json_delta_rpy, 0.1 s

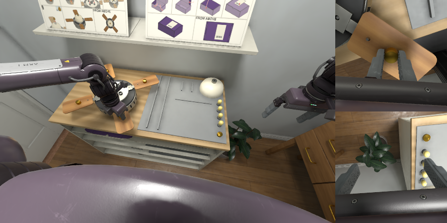R 433 -357 1092, 0 0 -100, 0 100 0, 110. L 403 297 951, 1 0 -100, -42 -91 0, 22. Base. Head 10 57. Camera 124 12 1497, 53 10 -84, 18 -98 0

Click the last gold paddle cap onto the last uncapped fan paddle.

{"left": {"position": {"x": 0.0, "y": -0.2, "z": -2.0}, "grip": 0.00}}
